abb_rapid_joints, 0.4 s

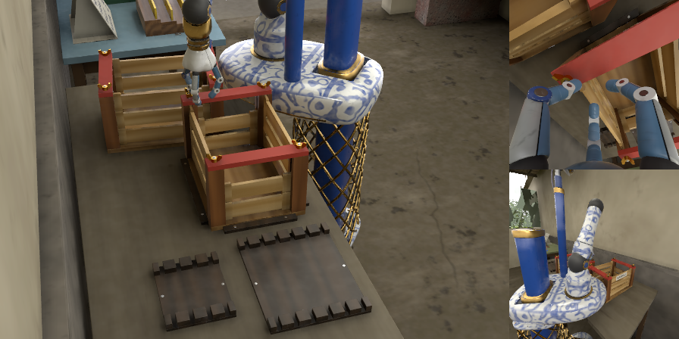R joints -50 25 41 109 -21 53 -61, 108 419 1014, 0 0 -100, -95 30 0, 42, tips 0 -30 147, 25 14 147, -25 14 147. Torso joints 579. Base. Camera -690 1839 1953, 33 -73 -59, -91 -41 0
MoveAbsJ [-50.4,25.2,40.9,109.4,-20.6,53.1,-61.1], vmax, fine, tool0;
g_MoveTo 42.5;
Set_thumb [0.0,-30.1,146.9];
Set_index [24.7,14.3,146.8];
Set_middle [-25.3,14.2,147.0];
Set_torso [579.3];
Set_base [0.0,0.0,0.0];

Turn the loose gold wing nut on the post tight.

MoveAbsJ [-46.6,26.8,41.5,107.5,-21.8,53.7,-69.5], vmax, fine, tool0;
g_MoveTo 40.8;
Set_thumb [0.0,-27.4,146.2];
Set_index [25.4,14.6,146.8];
Set_middle [-25.2,14.1,147.0];
Set_base [0.1,0.2,0.0];
